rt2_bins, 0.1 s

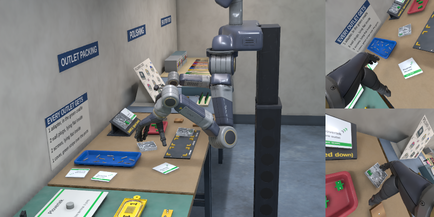R 473 -395 65, 0 1 -100, 70 -72 -1, 96, tips 15 -13 123, 24 106 124, 7 106 125, -10 40 66, -21 39 60. L 355 359 165, 0 0 -100, -87 50 0, 96, tips 15 12 123, 21 -106 124, 4 -106 125, -13 -107 122, -28 -104 102. Base. Camera -10 1887 756, 20 -94 -28, -98 -19 -4

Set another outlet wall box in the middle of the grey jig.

0 134 120 128 128 128 108 0 128 128 128 128 128 128 128 128 128 128 128 128 128 128 128 128 128 128 128 128 128 0 128 128 128 128 128 128 128 128 128 128 128 128 128 128 128 128 128 128
